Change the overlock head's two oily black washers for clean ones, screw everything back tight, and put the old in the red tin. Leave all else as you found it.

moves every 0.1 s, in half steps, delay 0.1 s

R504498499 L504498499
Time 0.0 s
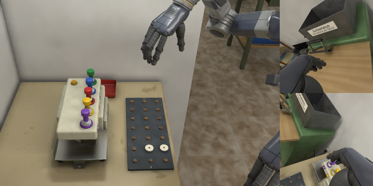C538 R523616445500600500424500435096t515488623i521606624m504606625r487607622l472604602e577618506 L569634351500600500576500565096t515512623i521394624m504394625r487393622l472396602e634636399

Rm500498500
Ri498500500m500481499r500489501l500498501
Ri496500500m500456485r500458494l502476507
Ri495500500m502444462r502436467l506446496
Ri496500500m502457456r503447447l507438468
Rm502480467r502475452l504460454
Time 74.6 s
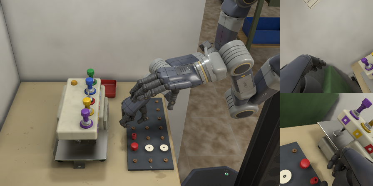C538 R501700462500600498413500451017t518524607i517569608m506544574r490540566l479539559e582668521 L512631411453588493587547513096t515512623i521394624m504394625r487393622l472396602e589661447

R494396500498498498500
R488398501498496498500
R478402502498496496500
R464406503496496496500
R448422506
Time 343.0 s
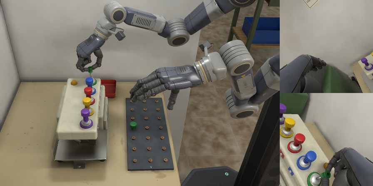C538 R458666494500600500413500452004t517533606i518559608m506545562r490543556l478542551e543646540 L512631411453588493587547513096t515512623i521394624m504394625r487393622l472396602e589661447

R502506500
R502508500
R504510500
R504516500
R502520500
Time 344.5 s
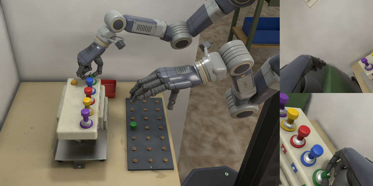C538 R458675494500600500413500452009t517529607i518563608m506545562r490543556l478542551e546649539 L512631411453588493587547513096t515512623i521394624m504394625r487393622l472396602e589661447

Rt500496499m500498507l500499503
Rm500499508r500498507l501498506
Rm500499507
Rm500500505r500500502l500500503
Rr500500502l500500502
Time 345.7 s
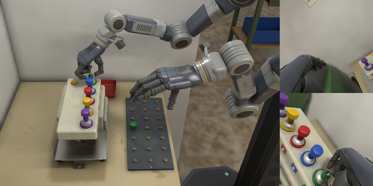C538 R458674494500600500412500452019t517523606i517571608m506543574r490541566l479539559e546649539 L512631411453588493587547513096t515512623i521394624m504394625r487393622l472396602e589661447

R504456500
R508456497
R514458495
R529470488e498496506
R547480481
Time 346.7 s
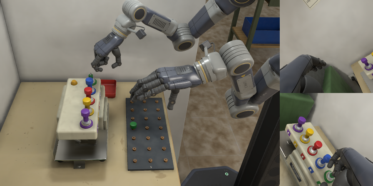C538 R477660486499600500412499452020t517522606i517572608m506543574r490540566l479539560e550653539 L512631411453588493587547513096t515512623i521394624m504394625r487393622l472396602e589661447

R578538466
R564558473
R551576480
R537588485
R523594490
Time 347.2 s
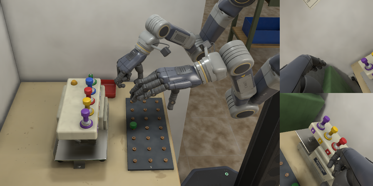C538 R498676477500600500412500452020t517522606i517572608m506543574r490540566l479539560e573665534 L512631411453588493587547513096t515512623i521394624m504394625r487393622l472396602e589661447

R512598495
R506598498
R504592500
R502584500
R502570500
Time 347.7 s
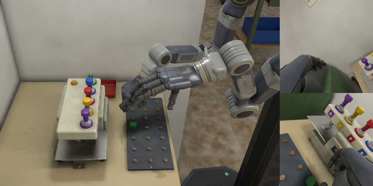C538 R500703476501600500413501452020t517522606i517572608m506543574r490540566l479539560e587668530 L512631411453588493587547513096t515512623i521394624m504394625r487393622l472396602e589661447

R502554500
R502538502
R502524502
R502510500
hold
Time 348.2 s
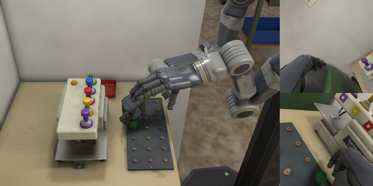C538 R500715476500600500412500452020t517522606i517572608m506543574r490540566l479539560e589669529 L512631411453588493587547513096t515512623i521394624m504394625r487393622l472396602e589661447

hold
R500506500
R500512500
R500514500
R500516500498498502500
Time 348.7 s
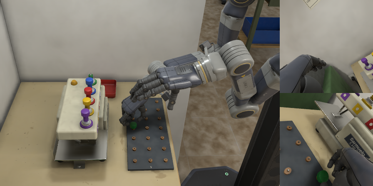C538 R500717476500600500412500452020t517522606i517572608m506543574r490540566l479539560e589669529 L512631411453588493587547513096t515512623i521394624m504394625r487393622l472396602e589661447

R502514500
R502508500500500500500
R502504500
R502502500
hold
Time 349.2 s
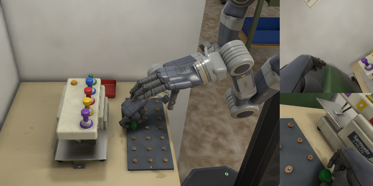C538 R500720476500600500413500451020t517522606i517572608m506543574r490540566l479539560e589669529 L512631411453588493587547513096t515512623i521394624m504394625r487393622l472396602e589661447

hold
Rt500504500i500495500
Rt500505500
Ri500494500
Ri500494500
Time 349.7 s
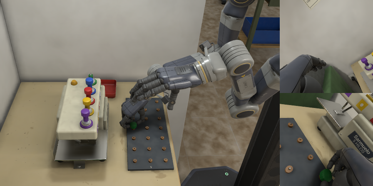C538 R500720476500600500413500451014t517526606i517568608m506543574r490540566l479539560e590669529 L512631411453588493587547513096t515512623i521394624m504394625r487393622l472396602e589661447

Ri501494500
Rt500499500i500499499
Rt500500499i500498498
Rt501503498i501497497m500500497r500500497l500500498
Rt501505498i501495498
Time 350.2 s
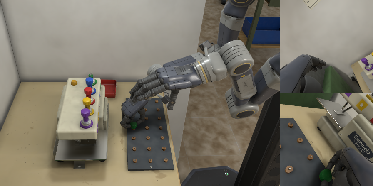C538 R500720476500600500413500451012t517526606i518564607m506543573r490540565l479539559e590669529 L512631411453588493587547513096t515512623i521394624m504394625r487393622l472396602e589661447

Rm500500497r500500497l501500497
Rt500505498i501493498m500500497r500500497l501500497
Rm500500497r500500497
Rm500500497r500500497l500500498
R502498500i501492497m500500497r500500497l500500498
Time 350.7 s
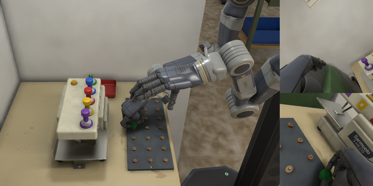C538 R500720476500600500413500451010t518528606i518565608m506544568r490540561l479539555e590669529 L512631411453588493587547513096t515512623i521394624m504394625r487393622l472396602e589661447

R502488500
R502478500m500500497r500501497l500501498
R502472502
R502464502e493498509
R502452500500498500500t499504498m500501498r499501499l500501498
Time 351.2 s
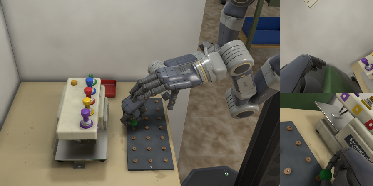C538 R500714476500600500413500451010t518528606i517565608m506544565r491541557l479540552e589669530 L512631411453588493587547513096t515512623i521394624m504394625r487393622l472396602e589661447

R500440500500494500500
R502426498500490500500
R502412500500488500500m500501499r500502499
R500400500500486500500
R498396500500484500500
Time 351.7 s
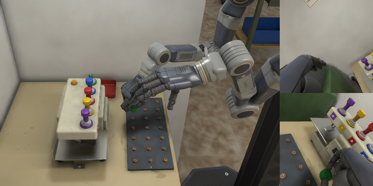C538 R500695476500600500417499444011t518528606i517565608m506545563r490542556l478541551e584668532 L512631411453588493587547513096t515512623i521394624m504394625r487393622l472396602e589661447

R492396505500484500500
R484398507500482498500
R473404512500482498500e404456531
R457412519500482500500
R442432526500482500500
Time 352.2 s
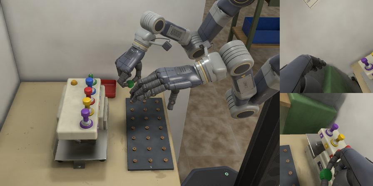C538 R493665479500600500429500430011t518528606i517565608m506545562r490543556l478541551e558658540 L512631411453588493587547513096t515512623i521394624m504394625r487393622l472396602e589661447

R428450531500484500500
R416472536500484500500
R409492539500484500500
R411504538500486500500
R420512534500488502500
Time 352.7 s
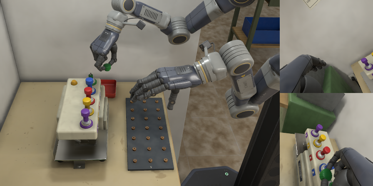C538 R472658488501600500439501420011t518528606i517565608m506545562r490543556l478541551e544646543 L512631411453588493587547513096t515512623i521394624m504394625r487393622l472396602e589661447

R438520527500492502500
R455526521500494502500
R477526512500496502500
R492522505
R500512500
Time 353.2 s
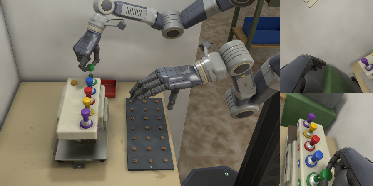C538 R458665494500600500445500416011t518528606i517565608m506545562r490543556l478541551e538639542 L512631411453588493587547513096t515512623i521394624m504394625r487393622l472396602e589661447

hold
hold
hold
R502502498500498500500
R502506498
R502508498
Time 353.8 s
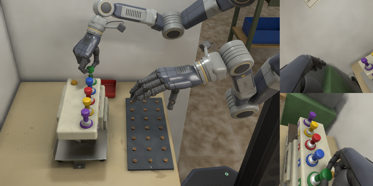C538 R458666494500600500446500416011t518528606i517565608m506545562r490543556l478541551e538640542 L512631411453588493587547513096t515512623i521394624m504394625r487393622l472396602e589661447

R502508500
R502506500
R504504500
hold
R502500500500500500500
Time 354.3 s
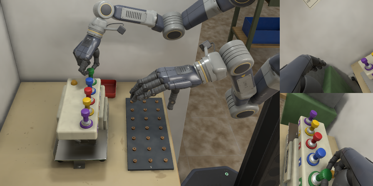C538 R458668494500600500446500416011t518528606i517565608m506545562r490543556l478541551e538641542 L512631411453588493587547513096t515512623i521394624m504394625r487393622l472396602e589661447

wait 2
R502500500500512500500t500502499i501496498
R502500500500528500500t500499500i500499500
R504500500500560500500t500501500
R504500500502590500500t500501500i500499500
R504500500502602500500t500501500e519526481
